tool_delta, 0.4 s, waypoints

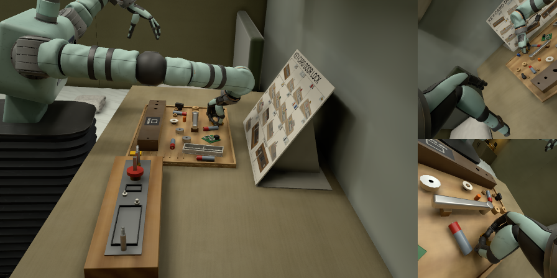R 46 497 1211, -1 100 0, -58 0 81, 1, tips 20 28 90, 16 46 91, 5 36 54. L -222 259 1435, 0 100 0, -99 0 -13, 81, tips 13 10 103, 18 -89 104, 3 -90 105. Base. Camera 1327, 2 41 91, 100 -5 0

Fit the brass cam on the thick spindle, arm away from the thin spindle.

R504498462500500499499t500504498i501496498m500500500 L500500500 B500500500
